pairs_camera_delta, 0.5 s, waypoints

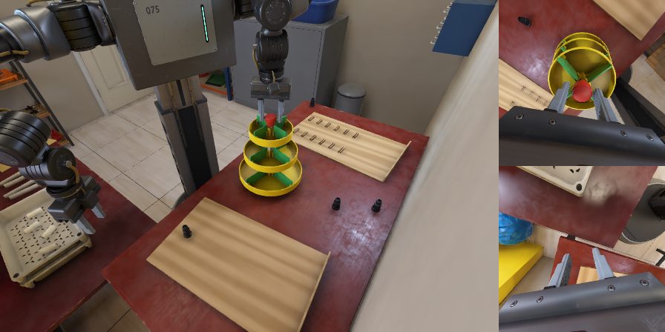R -412 149 664, 5 74 67, 11 -68 73, 40. L 67 -151 771, 5 74 67, -97 -11 19, 45. Base. Camera 679, -5 -73 -68

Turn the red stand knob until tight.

R: position x=+0 y=+0 z=+0 rotation rx=-0.1 ry=+0.0 rz=+0.0 | L: position x=+0 y=+0 z=+0 rotation rx=+0.0 ry=-0.2 rz=-0.1 grip=-39 | base forward=+0 left=+0 turn_left=+0.0
